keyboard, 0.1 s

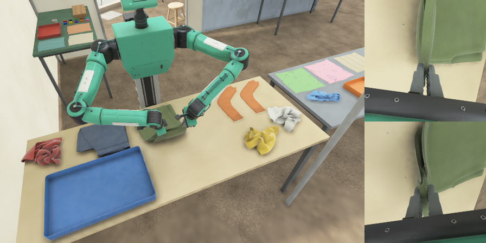R -136 944 851, 8 90 44, -41 -37 83, 10. L -7 944 901, -32 90 30, -25 -38 89, 6. Base. Camera 1870, -1 72 70, 100 2 0

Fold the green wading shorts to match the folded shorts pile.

R> d3 f10 s9 i1 q1 x4 L> d3 f10 s9 i1 j1
